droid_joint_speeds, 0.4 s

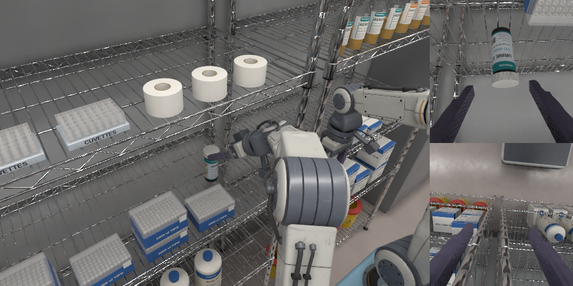R joints 14 -6 119 0 68 -14, 553 -254 123, 0 0 -100, 0 100 0, 80. L joints -40 21 99 -62 38 89, 787 -71 142, 76 7 -64, -9 100 0, 80. Torso joints 679. Camera 238 357 711, 64 -46 -61, -58 -81 1

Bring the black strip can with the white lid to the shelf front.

[0.00, 0.00, 0.00, 0.00, 0.00, 0.00, 0.00, 0.14, 0.34, 0.01, -0.48, -0.25, 0.49, 0.00, 0.000]
